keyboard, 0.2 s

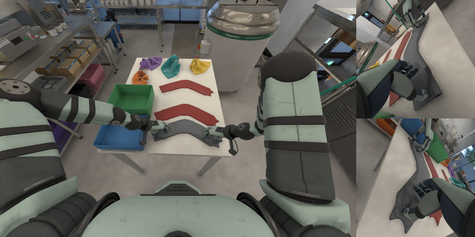R 181 594 265, 0 100 0, -82 0 57, 52, tips 12 7 105, 18 72 105, 3 72 105, -11 72 102. L -98 594 299, 0 100 0, -87 0 -49, 52, tips 13 -7 104, 18 -72 105, 3 -72 105, -11 -72 102. Base. Head 0 56. Camera 1411, 0 83 56, 100 0 0

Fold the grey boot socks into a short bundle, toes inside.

R> d1 s1 L> a2 s1 x1
